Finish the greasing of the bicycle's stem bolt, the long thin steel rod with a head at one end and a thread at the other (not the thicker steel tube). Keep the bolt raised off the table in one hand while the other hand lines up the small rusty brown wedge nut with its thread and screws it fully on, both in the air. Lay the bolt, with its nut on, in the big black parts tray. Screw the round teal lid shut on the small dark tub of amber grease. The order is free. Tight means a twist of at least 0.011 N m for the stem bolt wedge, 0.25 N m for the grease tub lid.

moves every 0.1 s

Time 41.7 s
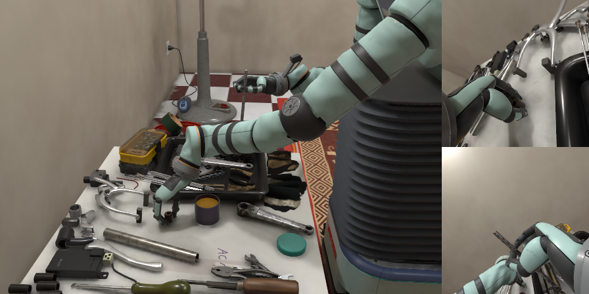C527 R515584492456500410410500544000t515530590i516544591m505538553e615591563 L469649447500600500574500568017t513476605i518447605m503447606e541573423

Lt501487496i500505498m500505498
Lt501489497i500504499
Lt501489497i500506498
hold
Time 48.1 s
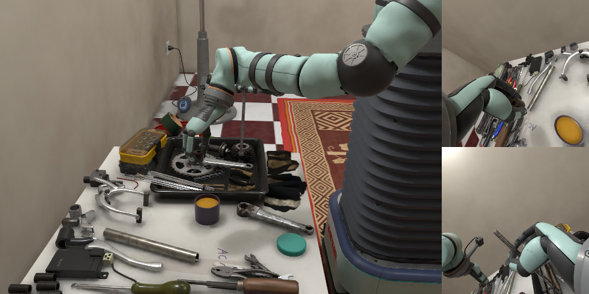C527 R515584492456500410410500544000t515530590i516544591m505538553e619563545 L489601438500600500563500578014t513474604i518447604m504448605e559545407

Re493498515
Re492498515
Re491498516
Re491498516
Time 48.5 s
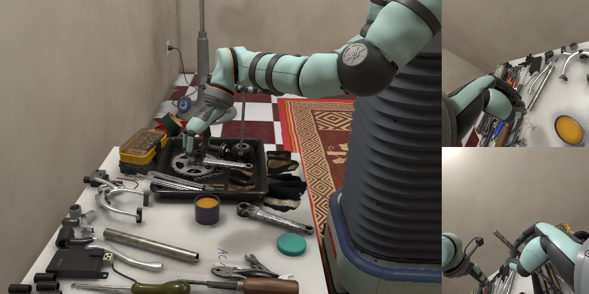C527 R515584492456500410410500544000t515530590i516544591m505538553e616563552 L489602438500600500563500578014t513474604i518447604m504448605e559545407

Re490497516
Re487495517
Re485494518
R500500500e482492520
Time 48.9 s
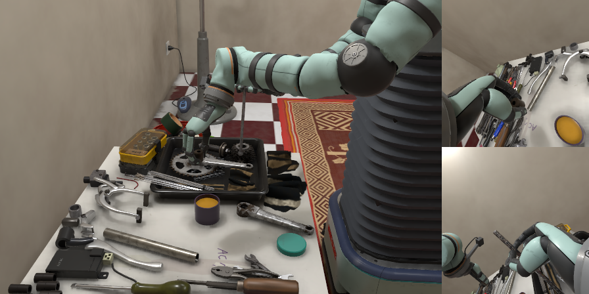C527 R515584492456500410410500544000t515530590i516544591m505538553e611561559 L489601438500600500563500578014t513474604i518447604m504448605e559545407

Re477490522
Re472487523
R501501499e476489517 L502497501
R501502497e487496505 L504491503500499500500
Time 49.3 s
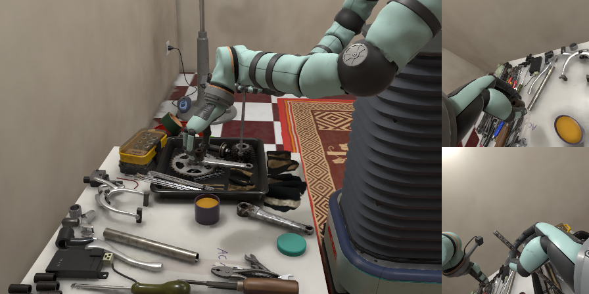C527 R515584492456500410410500544000t515530590i516544591m505538553e600556567 L490600439500600500563500578014t513474604i518447604m504448605e559545407

R501502492 L506483506
R500502488 L509474509499498500500
R500504484 L511468511499497500500t500489497i500506499m500505498
R501505480 L512466512500496500500t500487496i500507498m500506498
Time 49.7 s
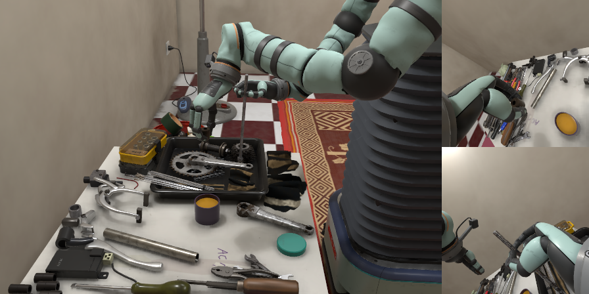C527 R515586486456500410410500544000t515530590i516544591m505538553e599557564 L493588443500600500560500580014t513474604i518447605m504448605e562547409

R501506477 L512467513500496500500t501486496i500508498
R501506474 L513469513499497499500t501485495e507507523
R501506473 L515474515499498499500i499508497m500507497e509507525
R501506475 L518480518e513508528
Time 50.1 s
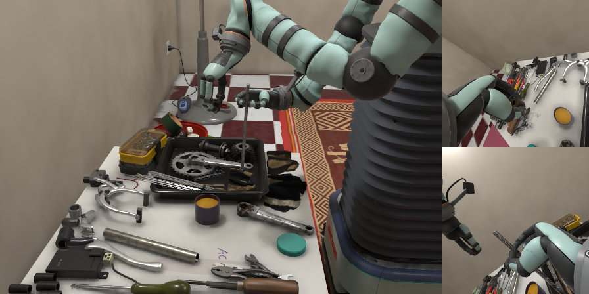C527 R515588474456500410410500544000t515530590i516544591m505538553e598560554 L499575449500600501557499582013t513473604i518448605m503448605e566551418

R501506479 L520485520499499500500e517508532
R501505483 L521488521
R501504487 L520491521
R501503491 L519495520
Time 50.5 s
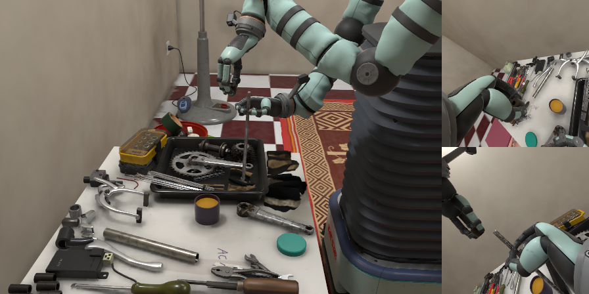C527 R516590467456500410410500544000t515530590i516544591m505538553e596560547 L508570459500600500556500583013t513473604i518447605m503448605e573554432

R501501494 L517498517t500488496i500507498m501506497
L515500515t500491497i500505499m501505498
L514501514
L514502514t500490497
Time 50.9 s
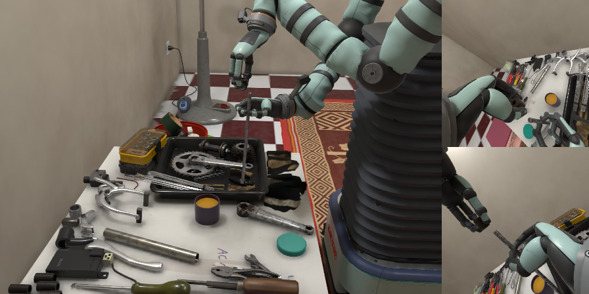C527 R516590466456500410410500544000t515530590i516544591m505538553e596560546 L514570465500600500556500583014t513474604i518447605m504448605e579555439

L512502511
L508501507
L504501504
L503501503
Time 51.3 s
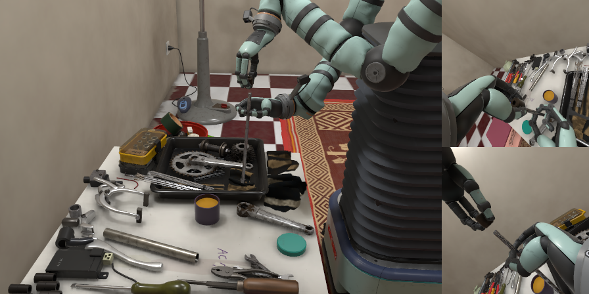C527 R516590466456500410410500544000t515530590i516544591m505538553e596560546 L517570469500600500556500583014t513474604i518447605m504448605e582555442

hold
Ri502492495
hold
hold
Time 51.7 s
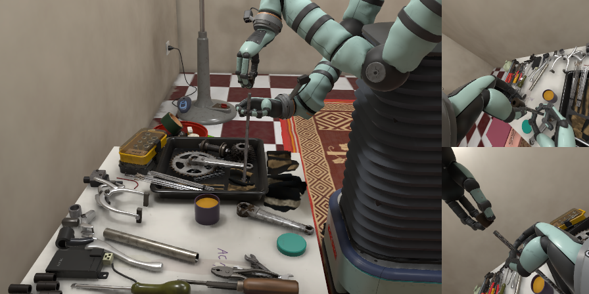C527 R516590466456500410410500544000t515530590i516544591m505538553e596560546 L517570469500600500556500583014t513474604i518447605m504448605e582555442

L501502499
L501503499
L502504499
L502504499
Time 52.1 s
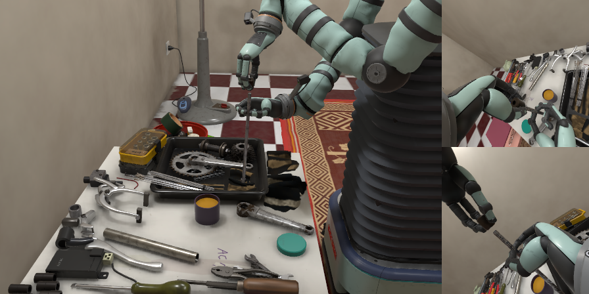C527 R516590466456500410410500544000t515530590i516544591m505538553e596560546 L517572469500600500556500583014t513474604i518447605m504448605e582556441

L502503499
L501503500
L501502500
hold
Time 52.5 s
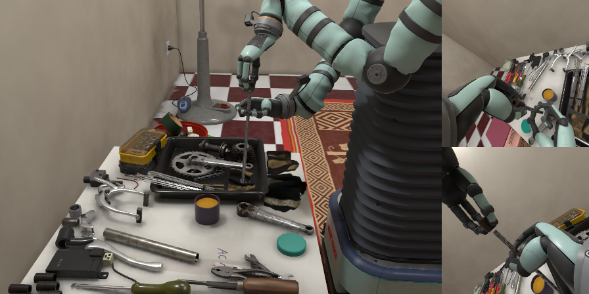C527 R516590466456500410410500544000t515530590i516544591m505538553e596560546 L518573468500600500556500583014t513474604i518447605m504448605e582556441

hold
L501501499
L501502499
L500503499e496500495
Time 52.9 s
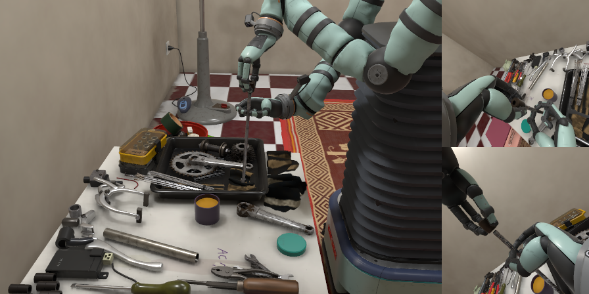C527 R516590466456500410410500544000t515530590i516544591m505538553e596560546 L518573468500600500556500583014t513474604i518447605m504448605e582556441

L500504499e495500494
hold
L501502500
L501502500
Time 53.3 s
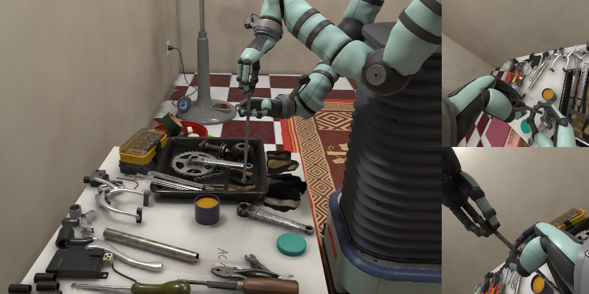C527 R516590466456500410410500544000t515530590i516544591m505538553e596560546 L517574468500600500556500583014t513474604i518447605m504448605e581556439

L501502499500503500500
L501501500500516500500
L501501500500530500500i499506498e483502456
L500501500501542500500t501488497i499507498
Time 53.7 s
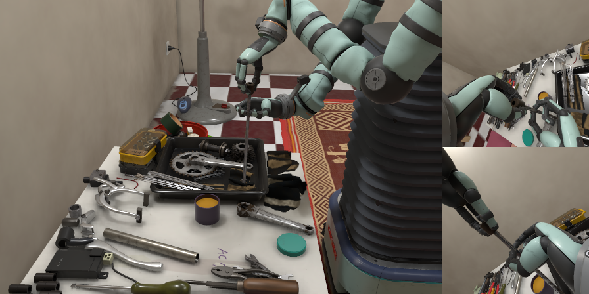C527 R516590466456500410410500544000t515530590i516544591m505538553e596560546 L517574468500600499579501561014t513474604i518448605m504448605e578557429

L501501500501551500500t501486496i499508497m500506497
L502501499500554499500t501485495i500509497
L502501499500554498500
L502501499501554498500
